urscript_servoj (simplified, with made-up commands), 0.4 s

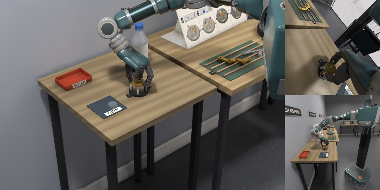R joints 80 44 -101 66 112 -101 -146, 494 -288 49, -1 0 -100, -97 24 1, 42, tips 14 18 124, 24 74 125, 6 74 125, -10 43 56, -22 42 51. Torso joints 673. Base. Camera 276 1134 946, 12 -82 -56, -99 -14 -1
servoj([1.3877, 0.7752, -1.7648, 1.1472, 1.9490, -1.7660, -2.5396])
rq_move(145)
set_thumb([0.014, 0.018, 0.124])
set_index([0.024, 0.074, 0.125])
set_middle([0.006, 0.074, 0.125])
set_ring([-0.010, 0.043, 0.056])
set_little([-0.022, 0.042, 0.051])
set_torso([0.673])
set_base([0.000, 0.000, 0.0000])

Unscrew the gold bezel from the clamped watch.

servoj([1.3684, 0.8621, -1.7329, 1.1666, 2.0904, -1.6251, -2.2355])
rq_move(113)
set_thumb([0.014, 0.012, 0.124])
set_index([0.024, 0.081, 0.125])
set_middle([0.006, 0.080, 0.125])
set_ring([-0.010, 0.041, 0.059])
set_little([-0.022, 0.041, 0.054])
